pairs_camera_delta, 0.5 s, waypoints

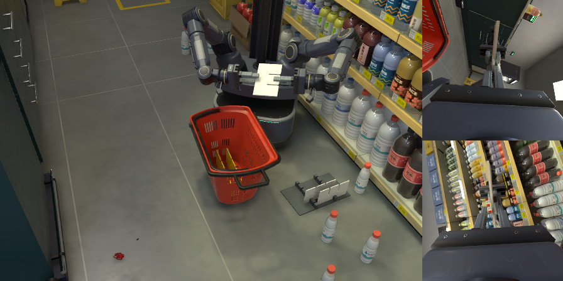R 193 -265 1770, 97 10 -23, 14 57 81, 24. L 275 -254 1750, -97 -9 23, -14 -58 -80, 3. Base. Camera 1664, 0 -75 -66

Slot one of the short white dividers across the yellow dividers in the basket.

R: position x=+12 y=+1 z=-1 rotation rx=+0.0 ry=+0.1 rz=+0.1 grip=-24 | L: position x=+0 y=+0 z=+1 grip=-3 | base forward=+0 left=+0 turn_left=+0.0
